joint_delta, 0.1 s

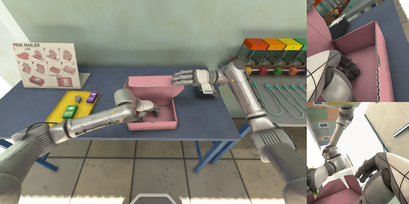R joints 35 34 -8 85 130 -82 -104, 630 -122 217, 25 88 -41, -56 48 68, 55, tips 13 17 134, 24 90 135, 7 86 134, -11 86 131. L joints 40 37 -60 114 43 -60 17, 557 25 18, 0 0 -100, -51 86 0, 73, tips 12 -8 134, 25 -96 135, 7 -97 135, -11 -97 131. Torso joints 732. Base. Head 0 48. Camera 132 -1 629, 67 0 -74, 0 -100 0

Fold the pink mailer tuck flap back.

R520523505503496475502501t499499500i500499500m500500501r500501500 L493500497493499508495501t499501500i500501500m500501500r500500500 B500500500 E501500
